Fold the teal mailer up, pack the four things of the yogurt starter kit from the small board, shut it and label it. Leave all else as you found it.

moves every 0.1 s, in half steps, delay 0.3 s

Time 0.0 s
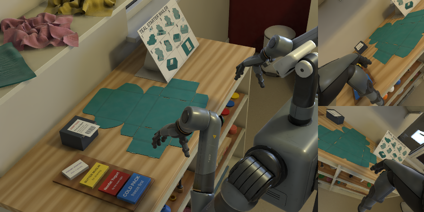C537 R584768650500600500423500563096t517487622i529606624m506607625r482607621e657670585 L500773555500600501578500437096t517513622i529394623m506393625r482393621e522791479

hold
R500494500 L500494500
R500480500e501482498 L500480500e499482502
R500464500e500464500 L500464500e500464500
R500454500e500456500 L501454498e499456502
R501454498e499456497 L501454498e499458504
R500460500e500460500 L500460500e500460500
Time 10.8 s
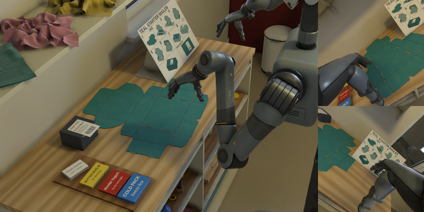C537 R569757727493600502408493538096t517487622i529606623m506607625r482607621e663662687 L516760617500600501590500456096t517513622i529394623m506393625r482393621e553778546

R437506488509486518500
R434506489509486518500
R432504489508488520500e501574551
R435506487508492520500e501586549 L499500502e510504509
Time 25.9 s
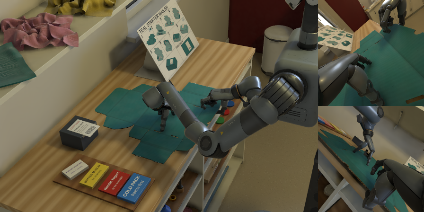C537 R543807652461592506409460515030t517514609i527577609m506544575r487540567e670779640 L493809641500600503467503406072t517514622i529394623m506456575r487460567e536766548

R457472524500500500500t499502498 Li500503501
R457482524t499502498
R459496523499500496500 Lt502490503
R462506521499500491500
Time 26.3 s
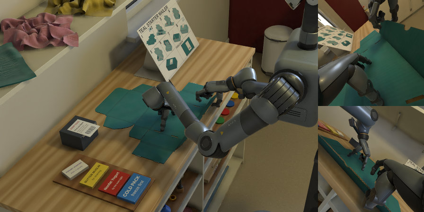C537 R536798655460592506410460515029t518515608i527577609m506544575r487540567e662782646 L493809641500600503467502406072t517514622i529394623m506456575r487460567e536766548

R462508521499500489500
R462510521497500489500 Li500504501
R459510523497500491500
R459514523499500491500
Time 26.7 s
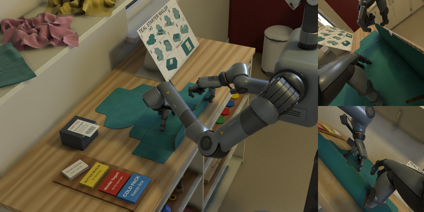C537 R528797659464593506408464515028t517516607i527577609m506544575r487540567e652784651 L493809641500600503467502406072t517514622i529394623m506456575r487460567e536766548

R461520523
R465524523 Li500505501
R469528519t499500500 Li499506502
R471532518t499499500 Lt501489503i499508502
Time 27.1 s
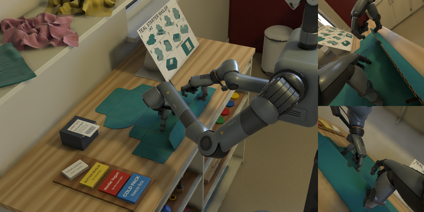C537 R521799662469595505406469515028t517517607i527577609m506544575r487540567e643785655 L493809641500600503467503406073t517514622i529393623m506456575r487460567e536766548

R476534515 Lt502489503i499510503
R476540515 L501540498i499512503
R476544515t499500500 Li498514504
R479544514 L501542498i499515504
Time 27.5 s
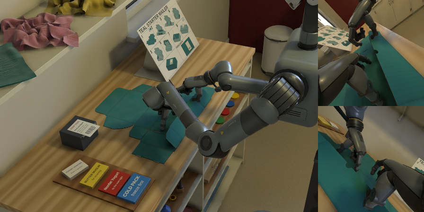C537 R517802665469595505406469515028t518516607i527577609m506544575r487540567e639785656 L493808641500600503468503405072t516514622i529393623m506456575r487460567e536766548

R479546512t499499500 L501546498i498516504
R479548512 L499546497
Lt504488504
Rt499498501 L499548497
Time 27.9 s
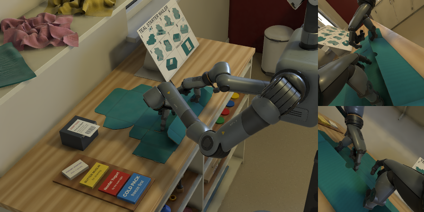C537 R516803665469595505406469515028t517516607i527577609m506544575r487540567e638785656 L494808641499600503468503405072t515514621i529394623m506456575r487460567e536766548

Lt505487504
Rt500498501
hold
Lt506487504
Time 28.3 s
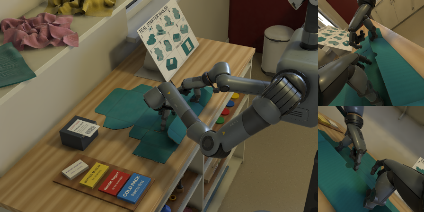C537 R516803665470595506406469515028t517516607i527577609m506544575r487540567e638785656 L494808641499600504469503405072t515514621i529395623m506456575r487460567e536766548

Rt500498501
hold
R481550513 Lt506487504
Lt507487504
Rt501498502
hold
Lt507487504
R479550512 L499550497
R481550515
hold
Lt507486504
Rt500497502
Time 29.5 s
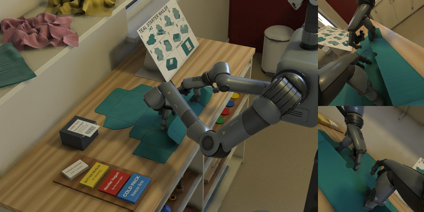C537 R516803665470595506406469515028t518516607i527577609m506544575r487540567e637785656 L493808641499600504468503405072t516513622i529395623m506456575r487460567e536766549

R479552512 Lt508486504
hold
hold
L499550497493502496500
R481550513
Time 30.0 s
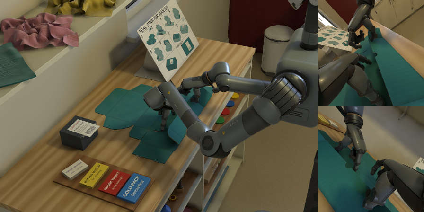C537 R516803665470595506406469515029t518515607i527577609m506544575r487540567e637785656 L493808641499600504468503405072t516513622i529395623m506456575r487460567e536766549

R484542512
R487530508t500498503
R494514504 Lt508485504
R504500501
R514484496499500504500t500498502 L500548494
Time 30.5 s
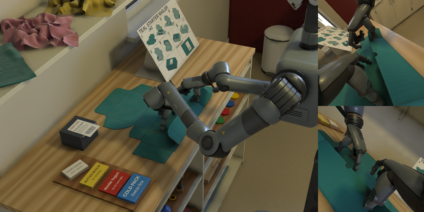C537 R516803665470595506406470515029t517515608i527577609m506544575r487540567e637785657 L493808641500600504468503405072t517514622i529395623m506456575r487460567e536766549

R522472490 L500546494t506484504
R527462488501500504500t500499500 L500544494
R529460488501496503500t499496504i500504505 L502542494t505484504
R526472492501476490500t499489511i501510513
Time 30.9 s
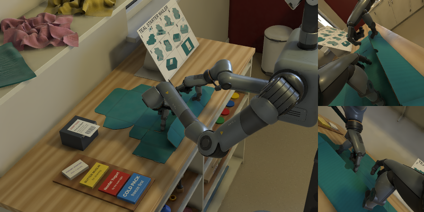C537 R519798664469595505406468515031t518513610i527577609m506544575r487540567e641785655 L493808641501600503466503406072t519514622i529395623m506456575r487460567e535766549

R524486497504454476500t499488511i500507511 Lt504483505
R525492502504444468500t500492506i500505506
R527490502504442468500t500498502i500502502
R532490500505438470500t500497502i500507504
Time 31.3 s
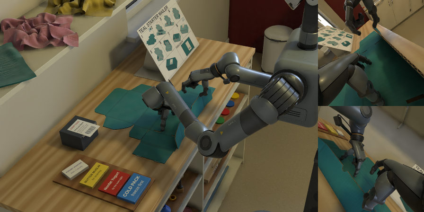C537 R526790661474597502403474498045t516503620i527586620m506544575r487540567e644783665 L493808641501600503467503406072t518514622i529395624m506456575r487460567e536766549

R537494497504434474500i501508503 Lt503482504
R545496496500432485500t500496501
R552500496494432498500t501502500i500498500e521478528
R555510499484440512500t500497500i500502500e546494502 Lt503482505
